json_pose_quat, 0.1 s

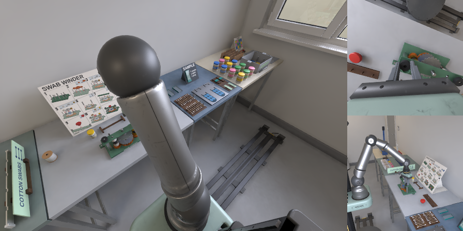R 489 -60 118, 0 0 -100, -41 91 0, 27. Base. Camera -6 99 675, 53 -43 -73, -64 -77 0
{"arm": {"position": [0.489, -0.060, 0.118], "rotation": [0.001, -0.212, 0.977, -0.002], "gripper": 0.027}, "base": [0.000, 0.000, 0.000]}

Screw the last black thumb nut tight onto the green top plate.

{"arm": {"position": [0.489, -0.059, 0.117], "rotation": [0.001, -0.208, 0.978, -0.002], "gripper": 0.021}}
